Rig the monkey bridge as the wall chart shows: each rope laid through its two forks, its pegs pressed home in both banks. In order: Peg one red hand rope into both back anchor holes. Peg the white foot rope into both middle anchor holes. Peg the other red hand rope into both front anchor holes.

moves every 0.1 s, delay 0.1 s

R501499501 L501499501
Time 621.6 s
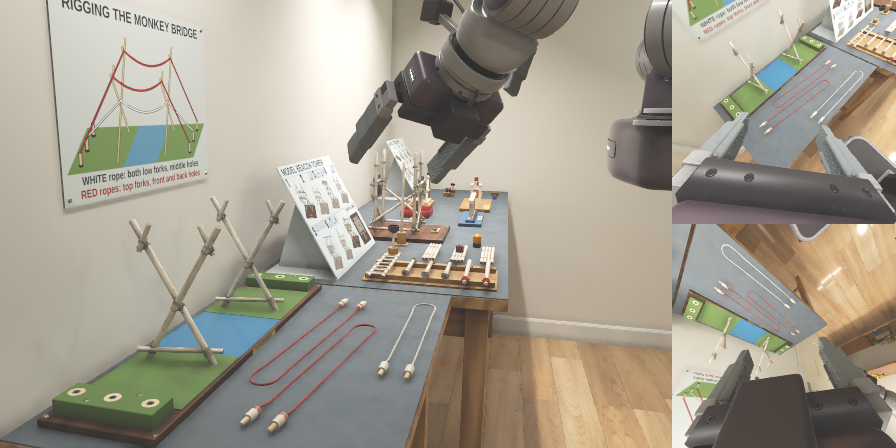C511 R560492498466590474561500421094e633397509 L516514417457567560590525536094e567414398

B504503503
B514509511
R499500500 B528518522
B539525531
B546530537
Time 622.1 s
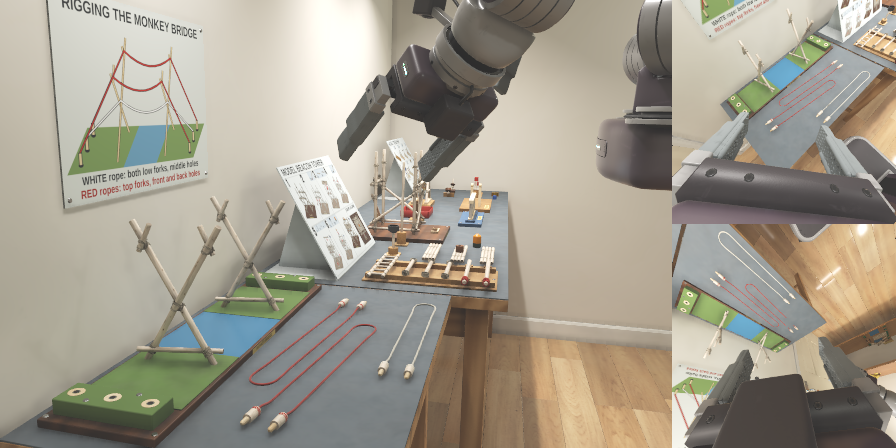C511 R548492492467590472565500424094e619397507 L508513409454567558588525541094e558414393

B547532538
B543529535
B534523528
B522515518
hold
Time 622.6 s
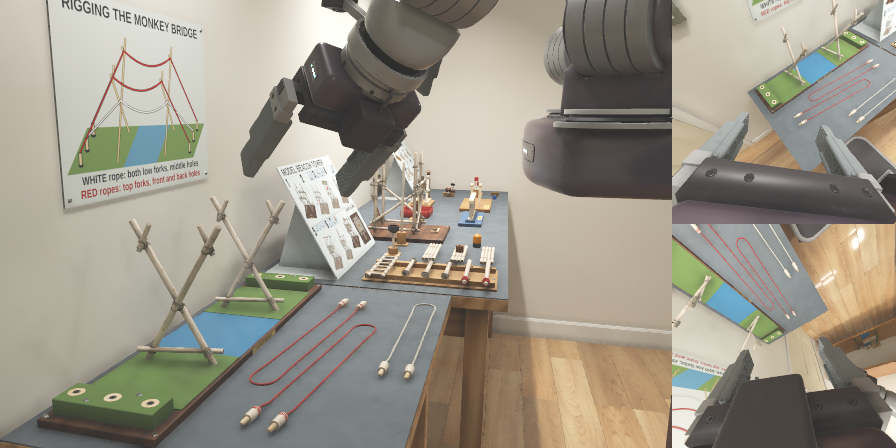C511 R519492477471591469573500432094e591396500 L489514389448567553583524551094e544413380

hold
hold
hold
hold
hold
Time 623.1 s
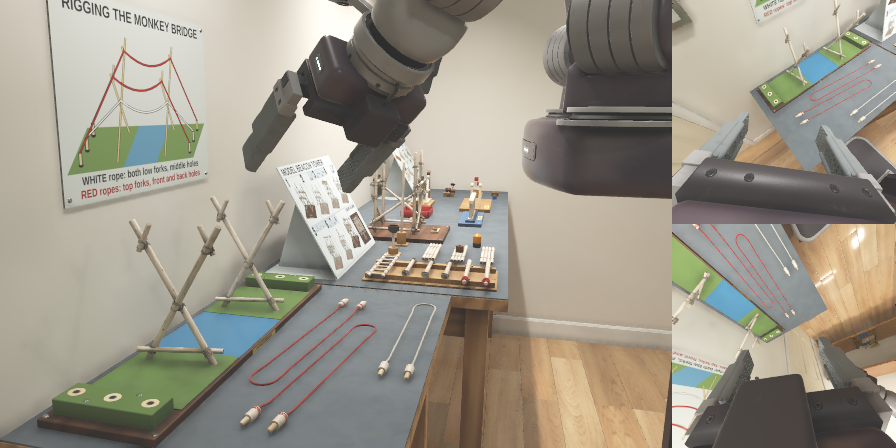C511 R520492477471590469573500432094e590397500 L490513390448567552583525551094e543414380

hold
hold
hold
hold
hold
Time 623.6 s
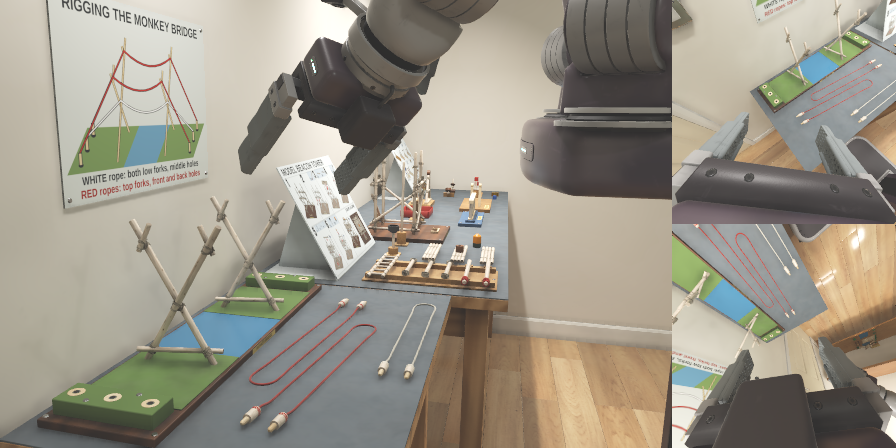C511 R520492477471590469573500432094e590397500 L490513390448567552583524551094e543414380

R500503500e500503500 L500503500e500503500
R501510501e500511500 L500510501e500511500
R501519501e500518500 L501518501e500519500
R501524501e498522500 L501523501e499524499
R501526501e497523500 L501525501e498525498
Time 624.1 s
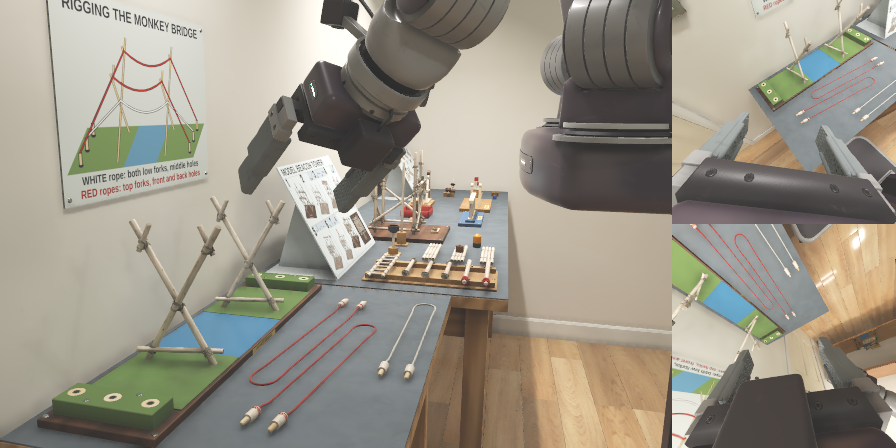C511 R520499477471590469573500432094e590403500 L489521390448567553583524551094e543421380

R501524501e498523500 L501524501e498524498
R501519501e502522500 L501519501e501520501
R501510501e505516500 L501509500e504513503
hold
hold
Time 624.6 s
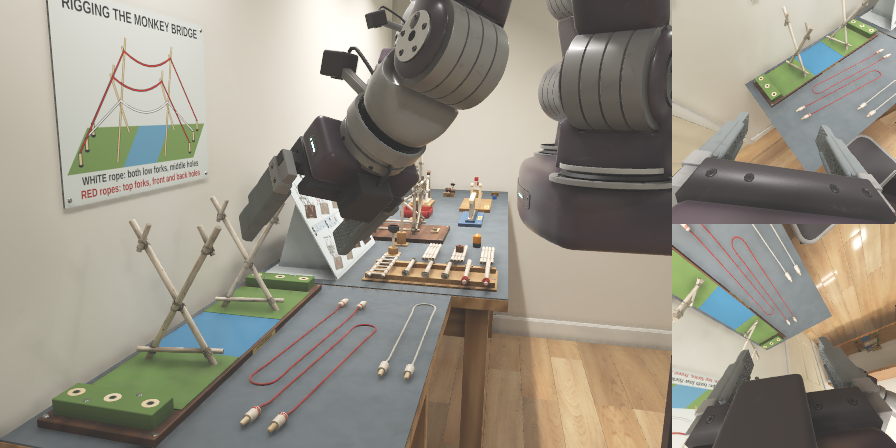C511 R520507477471590469573500432094e590412500 L489529390448567552583524551094e543429380

hold
hold
R500500501500500502500 L502503510500502498500
R498500503499500504489 L504506521500505496494
R494503509499499507500 L506510535500508495500
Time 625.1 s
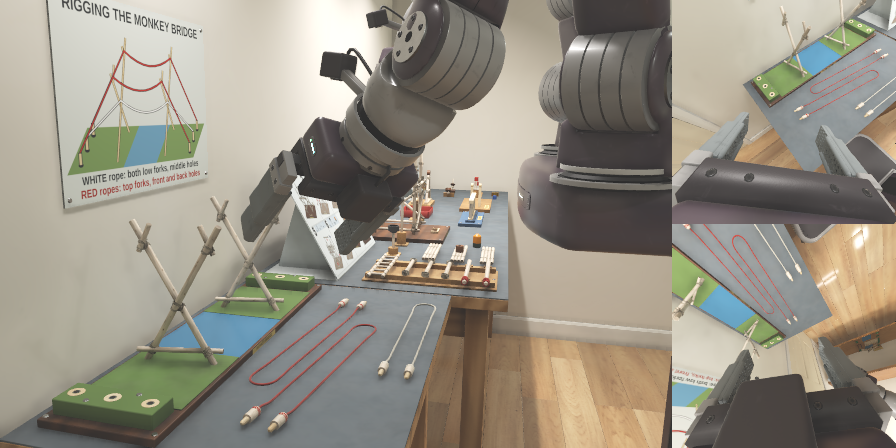C511 R519507477468589468573502432092e591412500 L490530393452569554585522548088e542429381

R490506517500498509475 L508513546501511494496
R486510525504499510500 L509516553502513493500
R482513531508500511485 L510517556503514492496
R483515535511501509500 L510517555503514492500
R486516537512501507490 L510516554503514493496
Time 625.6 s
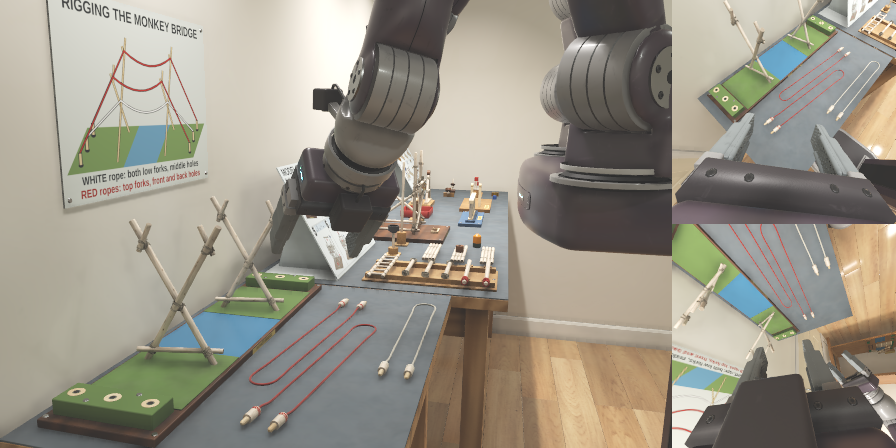C511 R511513490454585475573520434052e585413502 L494538419474572565595509528080e531433391

R491516538512501505500 L510516555503513494500
R495515538513501504500 L510516555503513494496
R498512534514501503500 L510516554502513494500
R500510529514500501500 L510515554502512495496
R502509527515500499500 L510515554502512496500
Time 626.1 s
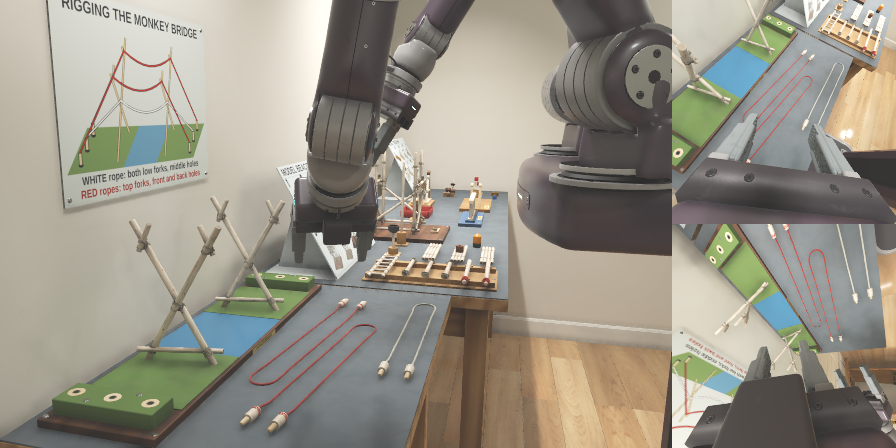C511 R508520508449586494571538440042e581417504 L499547447498571570600497506068e519441407

R502509526515500498500 L509516553502512497496
R503510527514500497500 L508516553502511498500
R504510527514500496500 L508516553502510498496
R505509527513500494500 L509516553501509499500
R505509527513500493500 L508516552501509499496
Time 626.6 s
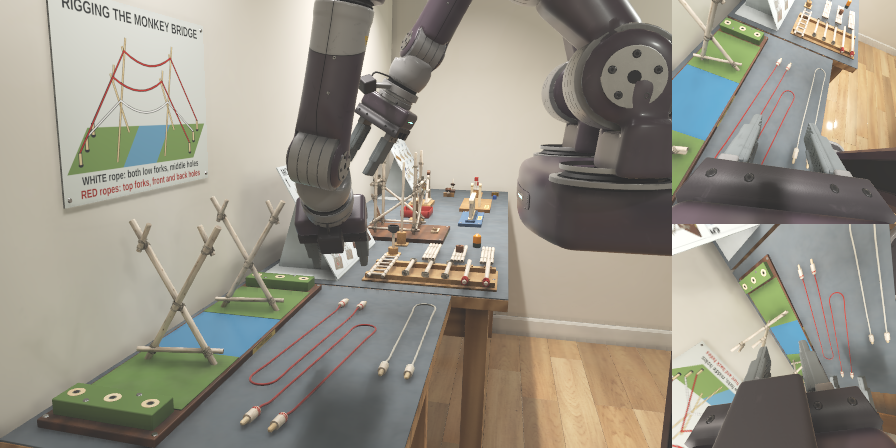C511 R509525522454588516574547451042e574418506 L503556475516569570599492486060e514451428

R505511527512500492500 L507516552502508500500
R506510527512500492500 L507516552503508501495
R507509526511501490500 L507515553503507502500
R507508524510501489500 L507515553503506502496
R507509523509500489500 L507516553503506502500
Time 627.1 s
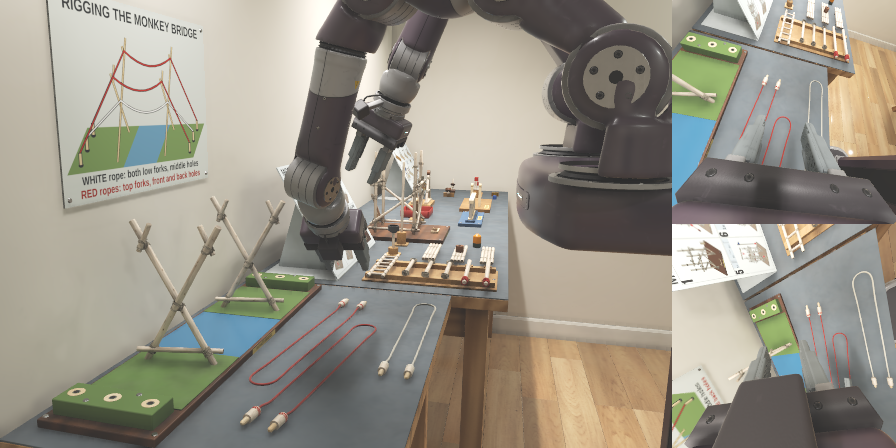C511 R512531536469589533581543460042e564420509 L506565502525567569596493471047e515463447

R507508523509500489500 L506516552504506502496
R507508523508501488500 L506517551504505503500
R506507521506501487500 L507519549504504503500
R507507520505501486500 L507521543504503503500
R507506519504500486500 L507523534
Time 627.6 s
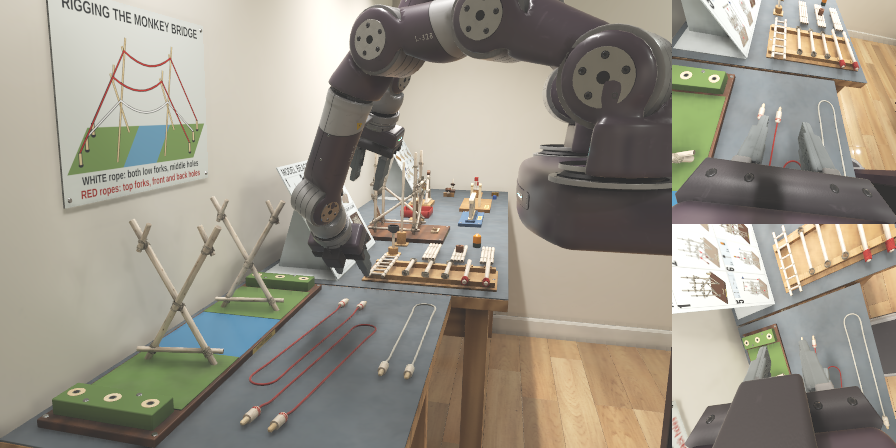C511 R515536548490589544589528464042e556425513 L510575528530565570592498462043e519480462

R507506518503500486500 L506524525
R506506515501501486500 L506524518
R506504511499501487500 L505519512
R505503508498501489500 L503512507
R504501504498501491500 L501505503
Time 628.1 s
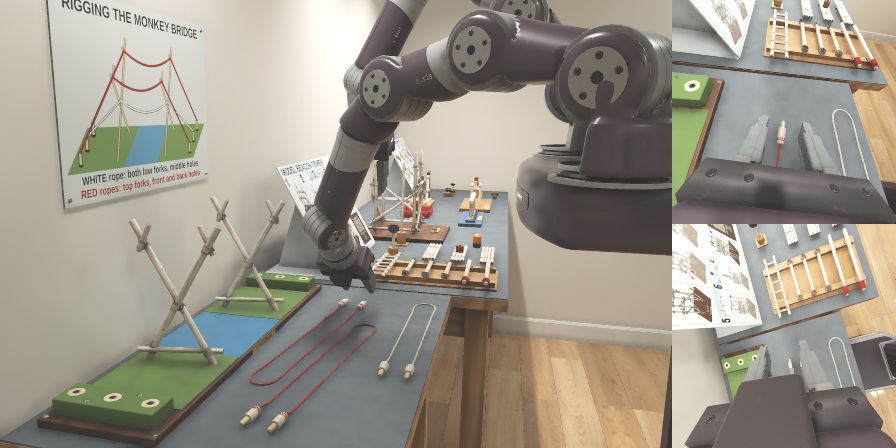C511 R517539556511589544593506463042e549431518 L512586538530564571592499462043e522493467

R503500501498501493500 L501502500
L501500500
hold
hold
hold
hold
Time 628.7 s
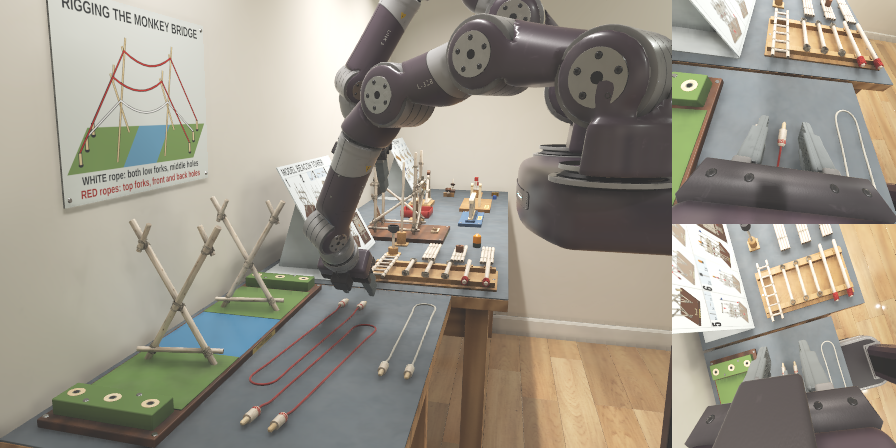C511 R518539556517589542593500463042e548433518 L512587538529564571593500462043e522494467

hold
R501498498 L501498498
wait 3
L501503497500500500487
L501507496500501501500
L501510496
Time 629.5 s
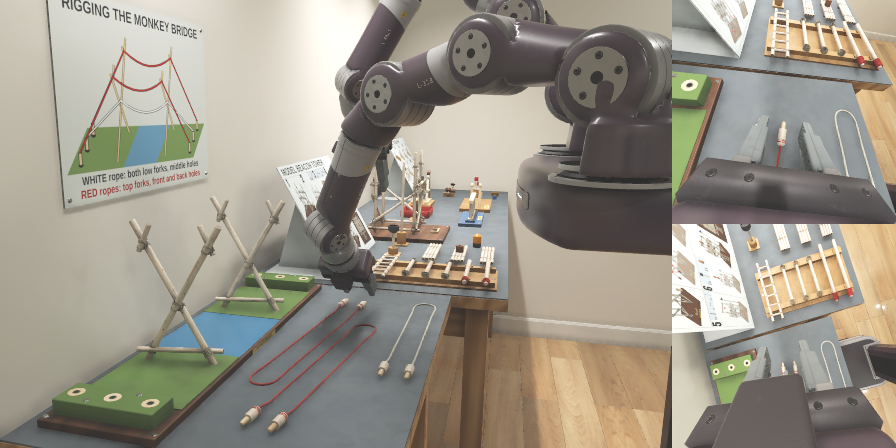C511 R518539556517589542593500463042e548433518 L513588537529564571593500462030e522495467

L501511496
L501512497
L501510498
L501507498
L500504499
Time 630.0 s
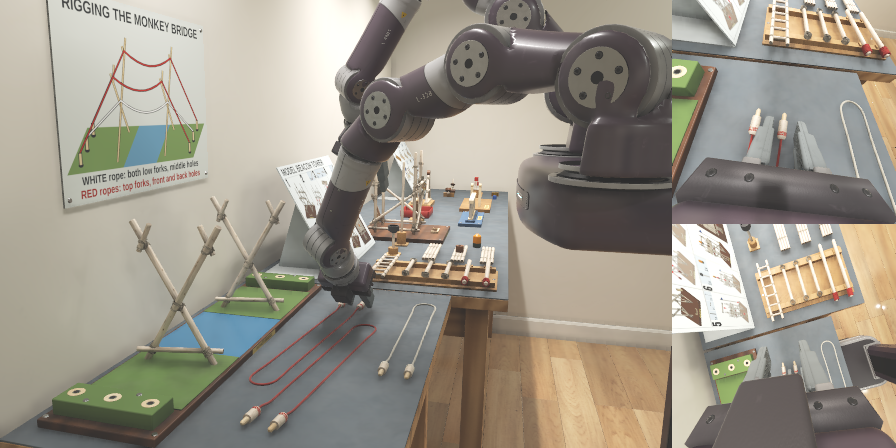C511 R518539556517589542593500463042e548433518 L513593537530565570592500461030e522500466

R501499498 L500502499
hold
hold
L501499499500500500470
hold
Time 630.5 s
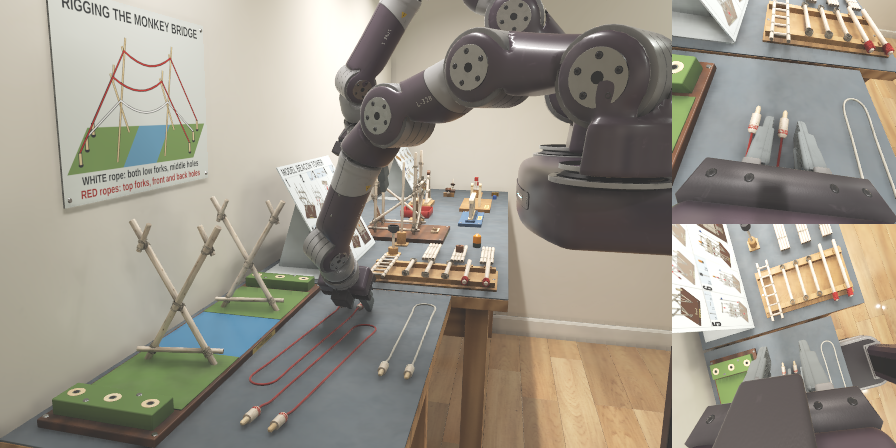C511 R518539556517589542593500463042e548433518 L513594537529564571592500461030e522501466

hold
hold
hold
hold
L501493498
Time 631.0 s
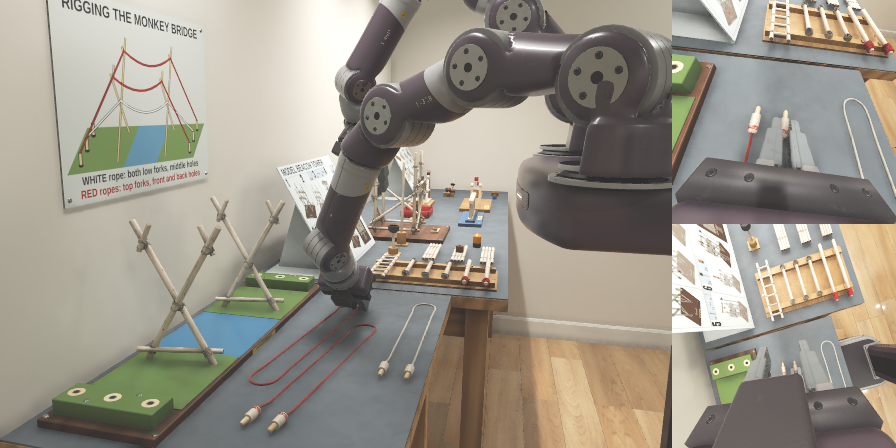C511 R518539556517589542593500463042e548433518 L513595537529565570592500461011e522501466

L501486498
L500477496501501500500
L499472490501503501500
L496473478500508505500
L495478467499512509500
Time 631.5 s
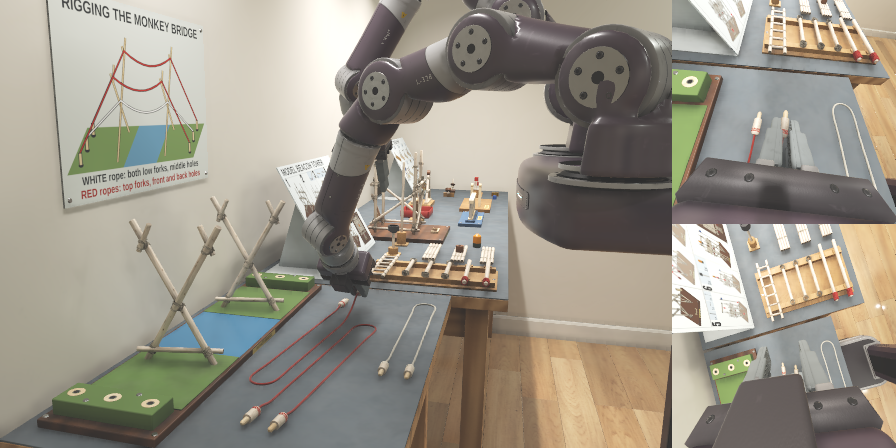C511 R518539556517589542593500463042e548433518 L512584532530565570590504457011e520489465

L493482458498515510500
L492483453498516511500
L491484451498516511500
R500500498 L492484451499516511500
R498506496 L491484451499516512500
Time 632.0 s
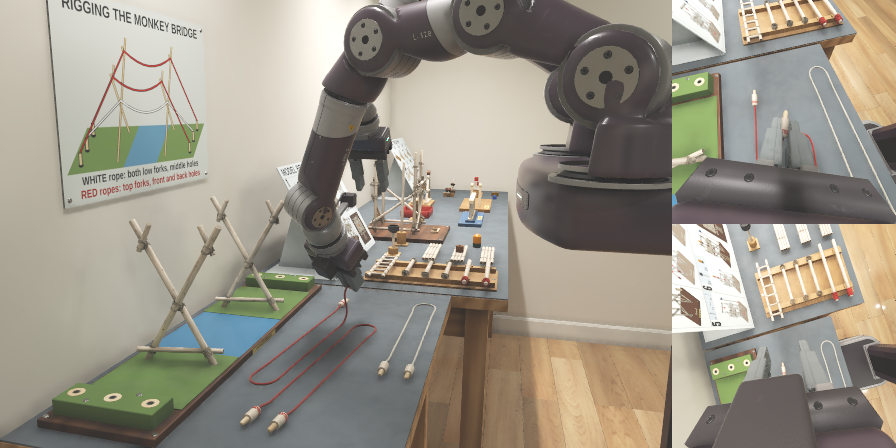C511 R518539556517589542593500463042e548433518 L507576509533573560574520436011e515474454

R496514492e493505500 L491484451499515512500e491472477
R492526486 L491484451498515512500
R488536481 L490484451498515512500
R485542478 L490484451499515512500
R485544477 L490484451499515512500
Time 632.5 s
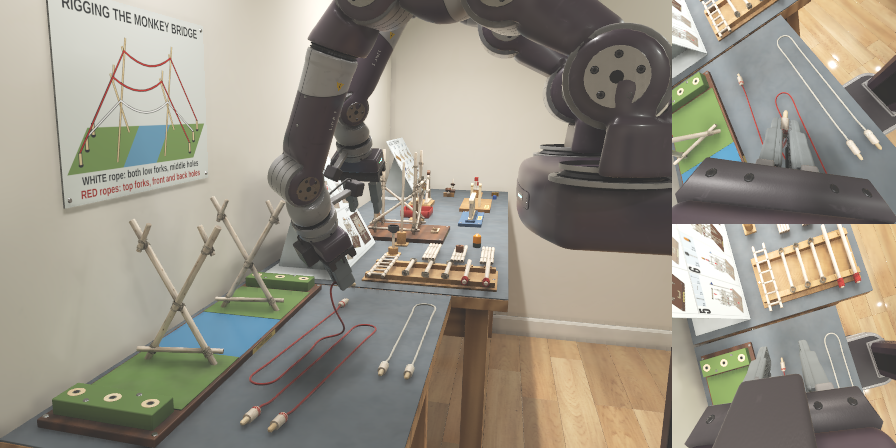C511 R513554549518589542593499462042e537443516 L502567484530580552550533420011e512460440

R485545477 L490484451498515512500
R486545478 L490484452498515512500
R487544481 L490485454498514512500
R487541485 L491486457498513512500
R490536491 L494489467498510510500
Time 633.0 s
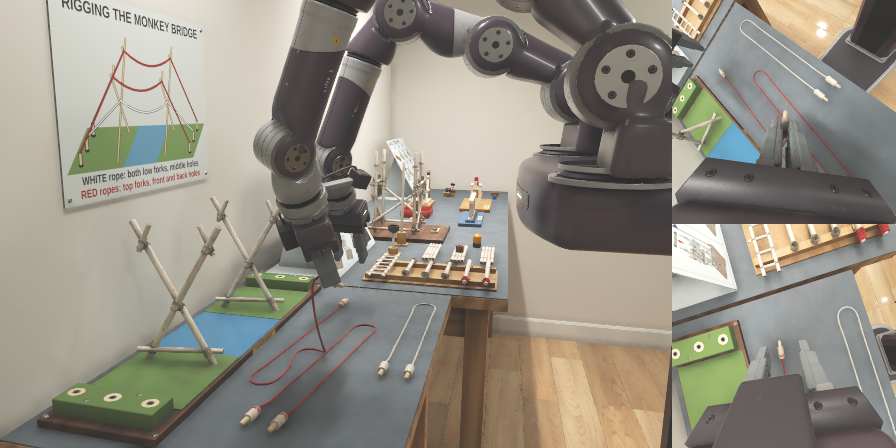C511 R505577538518589542593499462042e525464510 L497560461523587544521540411011e514449426

R493530497 L496492478499506507500
R496521500 L498496490499503503500
R497513501
R498506501
hold
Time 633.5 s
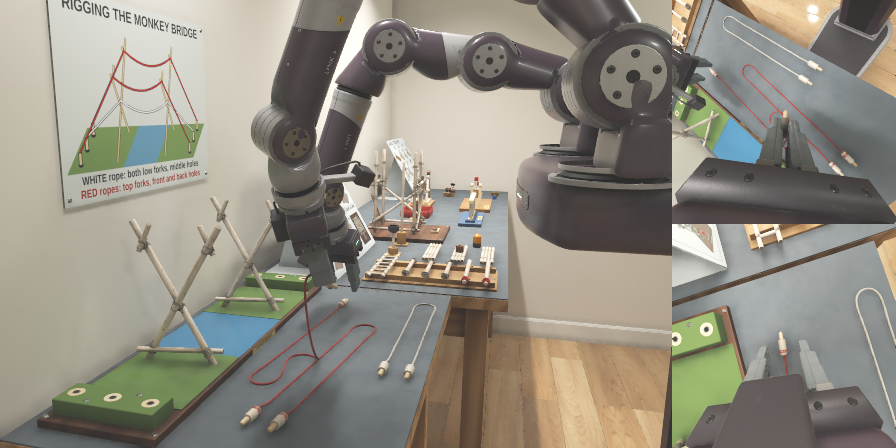C511 R503587538518589542593499462042e522474510 L495558455520589541513539409011e516446423

R501500500 L501499499
hold
hold
hold
hold
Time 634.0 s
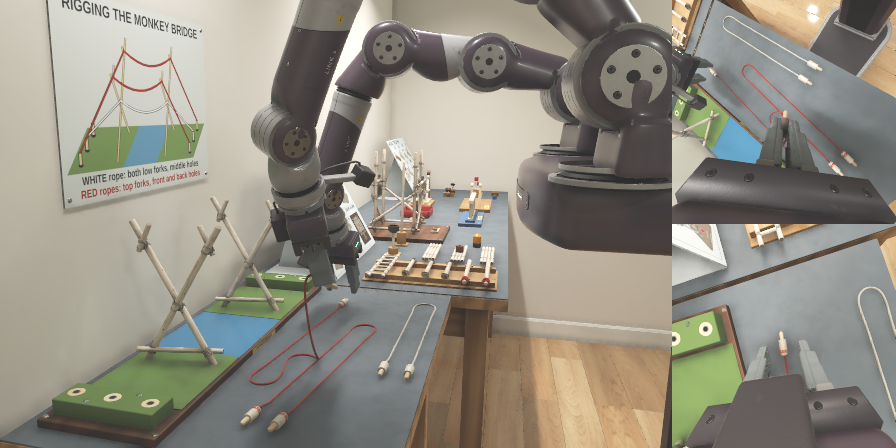C511 R503588538517589542593500462042e522474510 L496558455520589541513540409011e516446423

hold
R501499501 L501499501
hold
hold
hold
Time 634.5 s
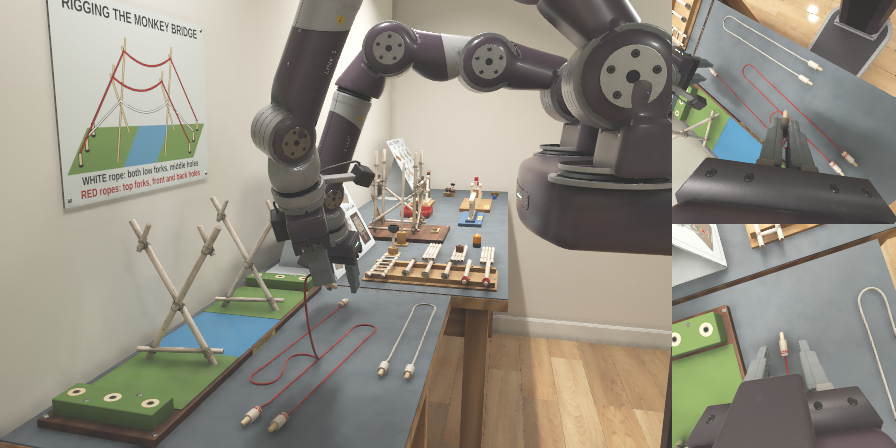C511 R503588538517589542593500463042e523474510 L495558455520589541513540409011e516446423

hold
hold
hold
R501504501500500500488
R500509502
